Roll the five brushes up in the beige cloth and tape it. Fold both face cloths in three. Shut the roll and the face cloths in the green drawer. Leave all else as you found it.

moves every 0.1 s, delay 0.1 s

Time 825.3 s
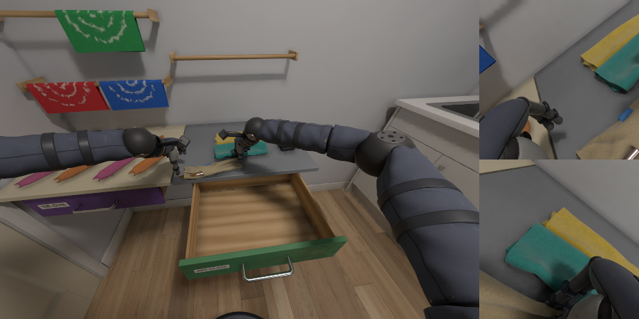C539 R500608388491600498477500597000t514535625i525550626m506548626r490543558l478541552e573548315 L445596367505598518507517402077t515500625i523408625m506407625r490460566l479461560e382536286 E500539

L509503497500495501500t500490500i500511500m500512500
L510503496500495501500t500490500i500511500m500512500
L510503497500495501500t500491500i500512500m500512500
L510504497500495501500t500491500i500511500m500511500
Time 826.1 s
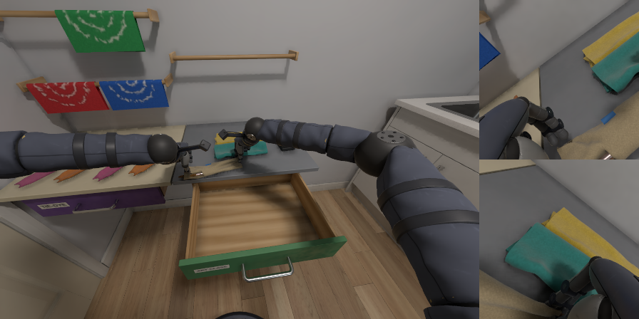C539 R500608388491600498477500597000t514535625i525550626m506548626r490543558l478541552e573548315 L453599365500598518521518404033t515479625i523430626m506430626r490460566l479461560e390535294 E500539

L510503497499495500500t500496499i500502499m500502499e513496510
L510503497500495501500t501492498i500503499m500503499r500499498l500500499
L509503497500495501500t500499500i500499500m500499500r500500501l499500500
L509503497500496501500r500500501l500500501
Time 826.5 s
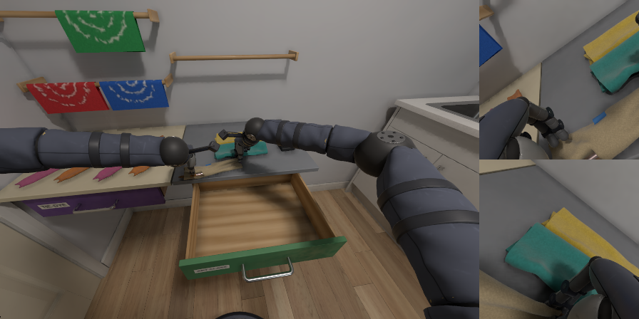C539 R500608388491600498477500597000t514535625i525550626m506548626r490543558l478541552e573548315 L457600364498598518527518405025t515474624i523434625m506433625r490460565l479461559e394534297 E500539

L508503498500496501500l501500501
L506502499500497501500l501500500
L504501499500498500500
hold
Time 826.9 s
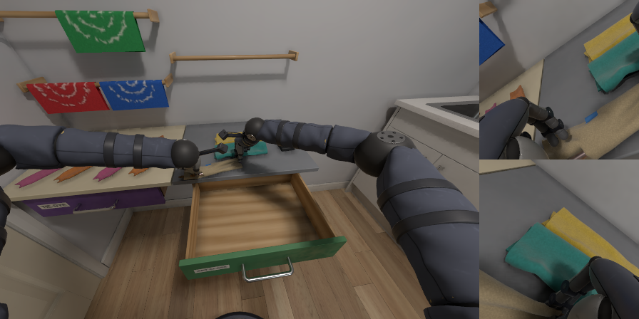C539 R500608388491600498477500597000t514535625i525550626m506548626r490543558l478541552e573548315 L460601363496598518533518407028t515475624i523432625m506432625r490460566l479461560e399535301 E500539

hold
hold
hold
hold
hold
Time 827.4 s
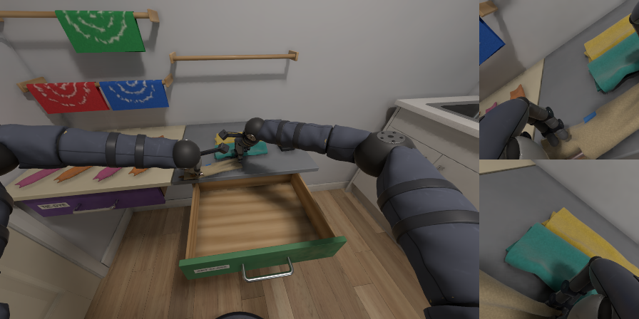C539 R500608388491600498477500597000t514535625i525550626m506548626r490543558l478541552e573548315 L460601362496598517533518407029t515475624i523432625m506432625r490460566l479461560e399535301 E500539

hold
hold
hold
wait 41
L500502500t500497500i500502500m500502500
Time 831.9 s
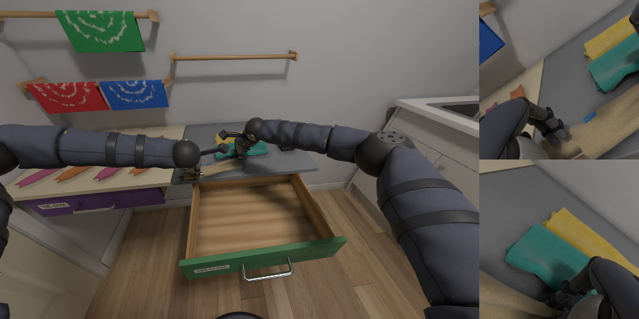C539 R500608388491600498477500597000t514535625i525550626m506548626r490543558l478541552e573548315 L460601362496598517533518407029t515475624i523432625m506432625r490460566l479461560e399535301 E500539

L500503500t500496499i500501500m500501500
L500505500t501492498i500503499m500503499r500500498l500500498
L501506500t500499500i501500500m501500500r500500499l500500499
L501507500t500496500i500502500m500502500
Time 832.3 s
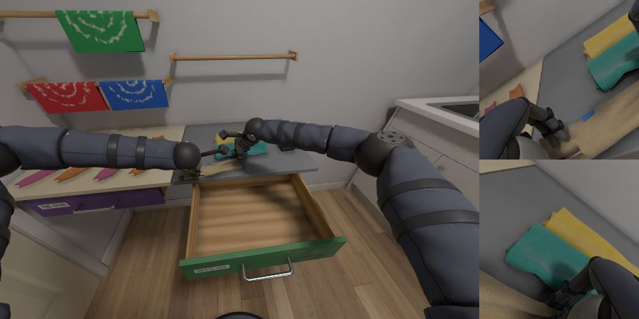C539 R500608388491600498477500597000t514535625i525550626m506548626r490543558l478541552e573548315 L461604362496598517533518407020t516469623i524434625m506434625r490460565l479461559e399536301 E500539

L500508500t500493499i499504500m500504499r500500497l500499498
L500508500t500502500i500501500m500501500r500500501l500500501
L500507500
L500505500
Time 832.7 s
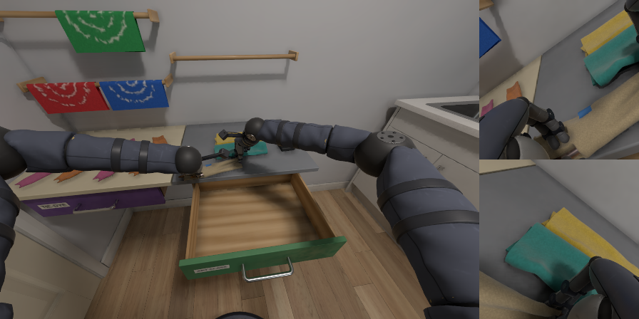C539 R500608388491600498477500597000t514535625i525550626m506548626r490543558l478541552e573548315 L461607362496598517533518407019t515470624i524435625m506435625r490460565l478461559e399538302 E500539

L500503500t500502501
L500502500i500500501
hold
Lm500499501
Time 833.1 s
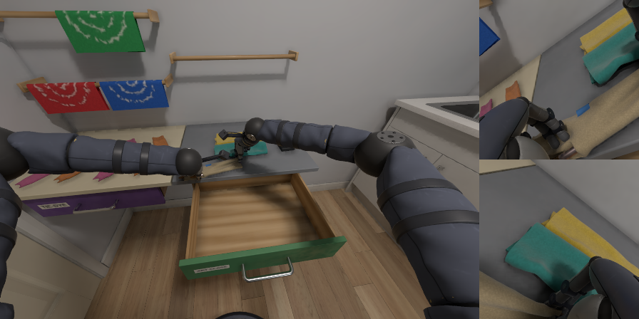C539 R500608388491600498477500597000t514536625i525550626m506548626r490543558l478541552e573548315 L460607362496598518533518407022t515472624i524434626m506435625r490460566l478461560e399538302 E500539

hold
hold
Lt500497500i500505500m500502501
Lt500495500i500507499m500505500
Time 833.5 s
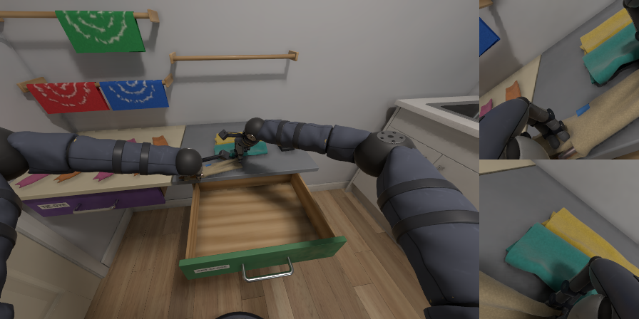C539 R500608388491600498477500597000t514536625i525550626m506548626r490543558l478541552e573548315 L460607362496598518533518407021t515471625i524435626m506436625r490460566l478461560e399538302 E500539

Lt500495500i500508499m500505500
Lt499500500i500508499m500505500
Lt500500499i499502499m500504500
Rt501510498i498496499m500497498 L500502500499500500500i499501499m500504500
